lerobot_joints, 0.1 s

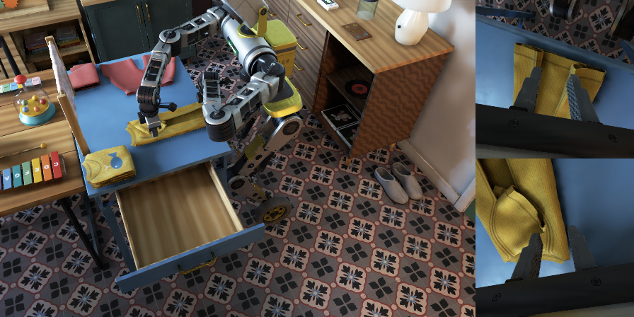R joints 90 -18 -96 45 -90 95 -120, 479 93 849, 0 -19 -98, -4 98 -19, 34. L joints 92 37 -103 143 74 -61 111, 242 29 841, 1 -38 -93, -4 93 -38, 34. Torso joints 322. Base. Camera 569 1227 1949, -24 -61 -76, -93 36 0
{"right_j1.pos": 90.2, "right_j2.pos": -17.6, "right_j3.pos": -96.5, "right_j4.pos": 45.1, "right_j5.pos": -90.4, "right_j6.pos": 95.0, "right_j7.pos": -119.8, "right_grip.pos": 30, "left_j1.pos": 91.9, "left_j2.pos": 36.9, "left_j3.pos": -103.0, "left_j4.pos": 142.7, "left_j5.pos": 73.8, "left_j6.pos": -60.8, "left_j7.pos": 111.1, "left_grip.pos": 31, "t1.pos": 322.4, "forward.pos": 0.0, "left.pos": 0.0, "turn_left.pos": 0.0}

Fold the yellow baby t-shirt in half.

{"right_j1.pos": 91.7, "right_j2.pos": -12.4, "right_j3.pos": -94.1, "right_j4.pos": 53.1, "right_j5.pos": -89.1, "right_j6.pos": 94.3, "right_j7.pos": -117.0, "right_grip.pos": 37, "left_j1.pos": 96.4, "left_j2.pos": 35.0, "left_j3.pos": -101.9, "left_j4.pos": 142.4, "left_j5.pos": 81.0, "left_j6.pos": -65.7, "left_j7.pos": 111.2, "left_grip.pos": 36, "t1.pos": 322.8, "forward.pos": -0.1, "left.pos": 0.0, "turn_left.pos": 0.0}
